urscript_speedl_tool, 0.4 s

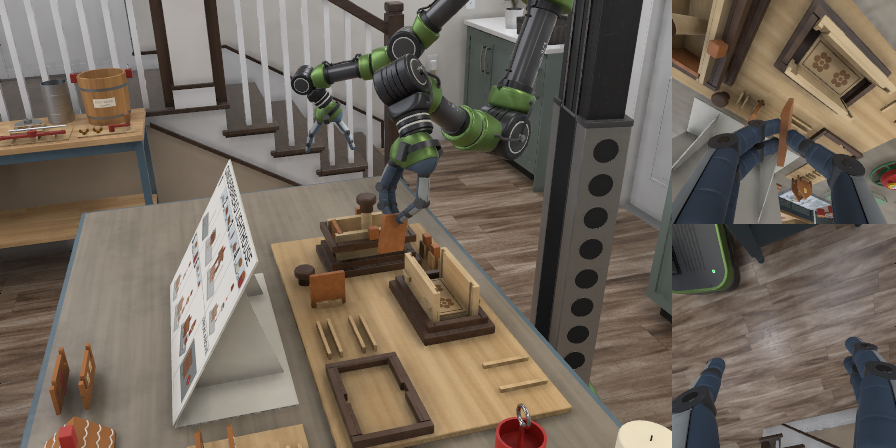R -46 714 2037, 0 100 0, -100 0 -2, 126, tips 0 -75 146, 12 74 147, -12 74 147. L 91 500 1048, -27 95 -13, 69 10 -72, 1, tips 0 9 144, 12 -9 146, -12 -9 146. Base. Camera 699, -2 44 90, 100 4 0

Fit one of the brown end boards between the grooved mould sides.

speedl(in_tool([0.000, 0.000, 0.000, 0.00, 0.00, 0.00]), a=5) # right
rq_move(0) # right
set_thumb([0.000, 0.000, 0.000]) # right
set_index([0.000, 0.000, 0.000]) # right
set_middle([0.000, 0.000, 0.000]) # right
speedl(in_tool([0.133, 0.022, -0.003, 0.28, 0.33, 0.83]), a=5) # left
rq_move(255) # left
set_thumb([0.000, 0.000, 0.000]) # left
set_index([0.000, 0.000, 0.000]) # left
set_middle([0.000, 0.000, 0.000]) # left
set_base([0.000, 0.000, 0.000])
